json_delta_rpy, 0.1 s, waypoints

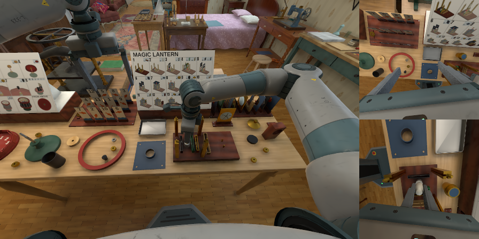R 458 -69 86, 0 0 -100, 97 -25 0, 25. L 583 219 309, 0 0 -100, 18 -98 0, 128. Base. Camera 133 -5 605, 65 -5 -76, -8 -100 0

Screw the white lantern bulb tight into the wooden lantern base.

{"right": {"position": {"x": 0.7, "y": 0.3, "z": -1.5}, "rotation": {"roll": 0.4, "pitch": 0.3, "yaw": -50.2}, "grip": 0.17}, "left": {"position": {"x": 0.3, "y": -0.2, "z": 0.4}, "rotation": {"roll": 0.1, "pitch": 0.0, "yaw": 0.0}}, "base": {"forward": 0.0, "left": -0.2, "turn_left": 0.0}}
